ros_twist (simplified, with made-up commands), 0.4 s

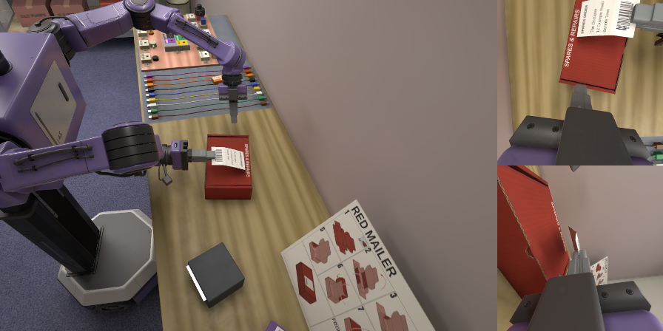R 518 -40 137, 100 -6 -5, 5 -1 100, 0. L 609 115 151, 4 -42 -91, -100 6 -7, 0. Base. Camera 489 -613 832, 16 59 -79, 98 -15 9

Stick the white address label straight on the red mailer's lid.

right_twist: {linear: {x: 0.016, y: 0.037, z: -0.040}, angular: {x: 0.01, y: 0.13, z: -0.05}}
right_gripper: {position: 0.000}
left_twist: {linear: {x: 0.000, y: 0.000, z: 0.000}, angular: {x: 0.00, y: 0.00, z: 0.00}}
left_gripper: {position: 0.000}
cmd_vel: {linear: {x: 0.000, y: 0.000}, angular: {z: 0.000}}
